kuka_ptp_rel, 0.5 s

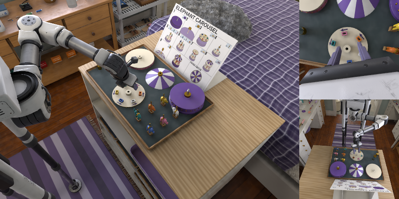R joints -78 101 95 136 110 77 -90, 644 98 80, 35 17 -92, 46 -89 1, 50. Torso joints 681. Base. Camera 364 -550 858, 32 53 -79, 86 -51 0

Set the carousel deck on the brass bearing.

PTP_REL {A1 -1.72, A2 -1.14, A3 2.56, A4 1.28, A5 3.22, A6 -0.93, A7 -0.77}
